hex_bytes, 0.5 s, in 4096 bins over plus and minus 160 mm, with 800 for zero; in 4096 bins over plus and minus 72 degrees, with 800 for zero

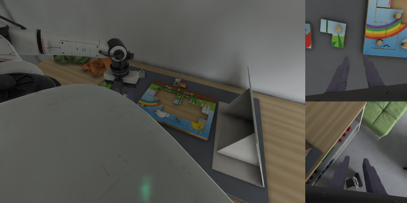R 393 265 -135, 25 97 3, 10 0 -100, 34. L -121 492 457, 0 100 1, 98 0 -22, 34. Base. Head 55 47. Camera 570, 0 73 68, 100 0 0

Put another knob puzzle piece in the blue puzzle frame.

800800800800800800BC05F719780A7FC7FC62BBC6800800800800800
